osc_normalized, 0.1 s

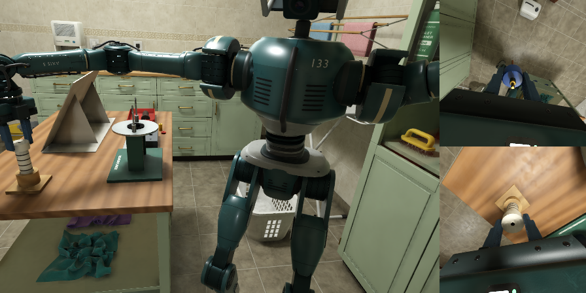R 372 -679 140, 0 0 -100, -100 -4 0, 43. L 421 318 356, 1 0 -100, 62 -79 0, 39. Base. Camera 832 77 469, -86 -31 -40, -36 93 6

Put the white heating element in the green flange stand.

[-0.001, -0.001, 0.042, 0.000, 0.000, 0.000, 0.39, 0.000, 0.000, 0.000, 0.000, 0.000, 0.000, 1.00, 0.000, 0.000, 0.000]
